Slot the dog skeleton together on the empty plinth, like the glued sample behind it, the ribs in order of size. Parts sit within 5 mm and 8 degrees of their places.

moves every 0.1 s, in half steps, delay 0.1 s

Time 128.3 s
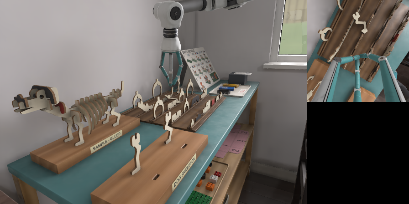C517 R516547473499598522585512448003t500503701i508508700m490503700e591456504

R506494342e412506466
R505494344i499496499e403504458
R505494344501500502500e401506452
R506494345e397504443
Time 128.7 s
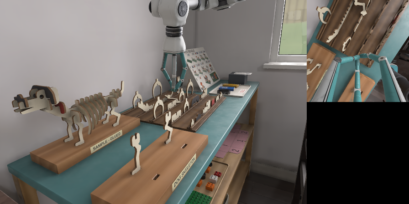C517 R517546448499597522585513448004t500503700i508508700m490503700e577457498

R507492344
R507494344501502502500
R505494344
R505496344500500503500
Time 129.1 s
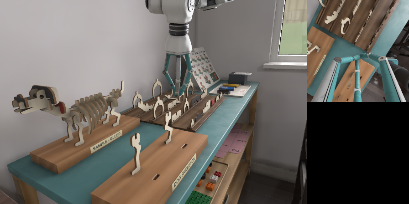C517 R518545424498597523584514448004t500503700i509508700m490503700e559458487

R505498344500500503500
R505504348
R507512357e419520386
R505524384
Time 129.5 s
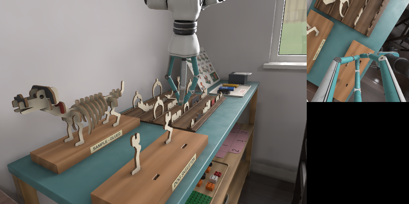C517 R518546400497597524584515448004t500503700i509508700m490503700e542461470

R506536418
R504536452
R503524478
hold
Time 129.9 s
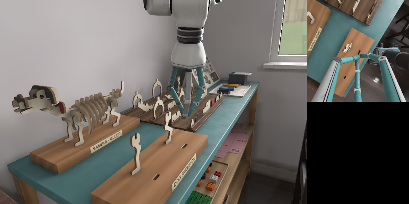C517 R519551387497597524584516448004t500503700i509508700m490503700e534465457

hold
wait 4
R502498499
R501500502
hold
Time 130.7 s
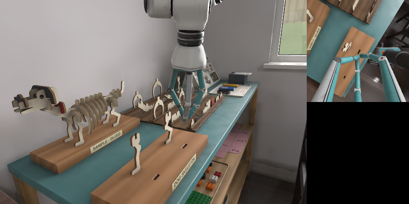C517 R519552387497597523584515448004t500503700i509508700m490503700e534466456

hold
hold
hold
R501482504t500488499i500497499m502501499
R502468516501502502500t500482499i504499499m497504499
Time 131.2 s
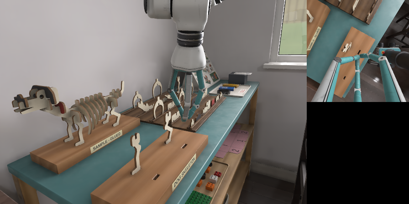C517 R519552387497597523584515448004t500503700i509508700m490503700e534466456

R503466550498510501500t500482500i507502500m495505500
R504476588497520502500i506503500m494504500
R502492619495530504500
R504502635492536503500
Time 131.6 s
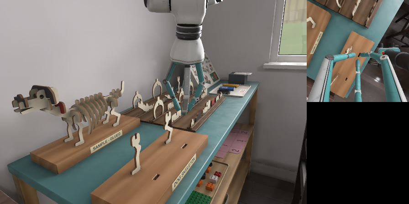C517 R519548393497597523582516444020t500483700i514508700m486508700e538463463

R505510639492538503500
R506512641492540503500e614488612
R505512642492540503500
R505512642494540505500
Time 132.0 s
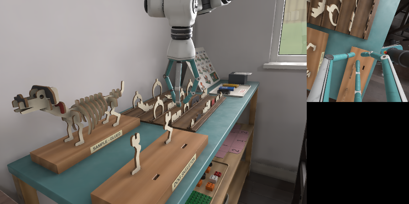C517 R519549415499598519569514429022t500482700i515509699m485509699e553463482

R505512642494540505500
R505512642494538505500
R505512642494538502500
R505512642492540503500
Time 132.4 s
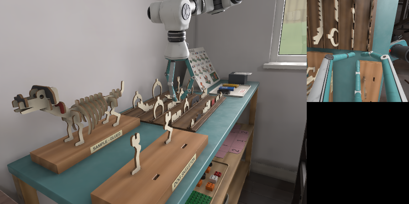C517 R519552438501599514551512415022t500482700i515509699m485509699e571461495

R505512642492540503500
R506514644494540505500
R506514644494538505500
R506512644494538505500
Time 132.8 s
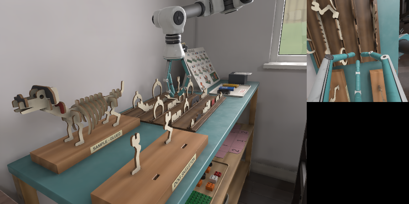C517 R519554460502600509531508405022t500482700i515509699m485509699e588460503

R506512644494540505500
R505512642494540505500
R507514642494540505500
R506514641492538503500
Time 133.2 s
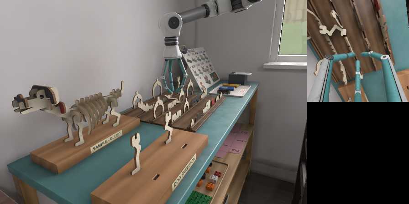C517 R519557483502600505510505401022t500482700i515509699m485509699e599459506

R506516634494536505500
R506520621495532504500
R506524594e498498501
R504526565e493502498
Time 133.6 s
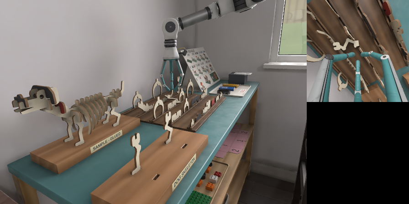C517 R519560504501600500490500401022t500482700i515509699m485509699e604459507

R502518536501504502500e489502498
hold
hold
hold
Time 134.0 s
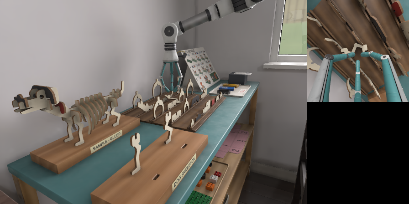C517 R519564513500600500485500401022t500482700i515509699m485509699e603459506

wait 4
R502496496
hold
hold
R500496500501514504500
R500496503502526509500
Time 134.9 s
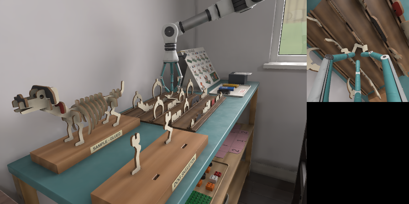C517 R519564513500600500485500401022t500482700i515509699m485509699e603459506

R500498503504538512500
R501502504504542515500
R498506504504542515500
R498512504504542515500
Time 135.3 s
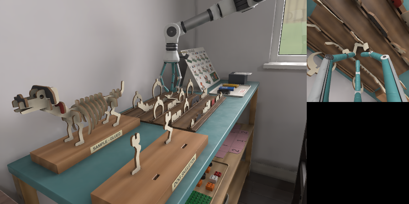C517 R518564514495600502469500405022t500482700i515509699m485509699e606459507

R498518504502542513500
R499524506504544515500
R499528506504544515500
R500530503504540515500
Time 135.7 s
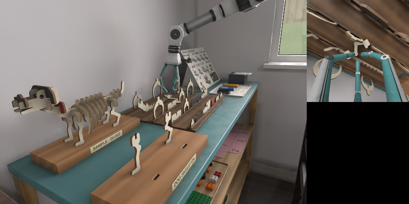C517 R517567515488599505447498415022t500482700i515509699m485509699e608458507

R500522500503530510500
hold
hold
hold
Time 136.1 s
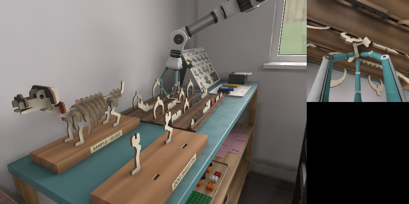C517 R517571516483598510433496426022t500482700i515509699m485509699e609459507

hold
hold
Rt500493499i502501500m498501500
hold
Rt500495500
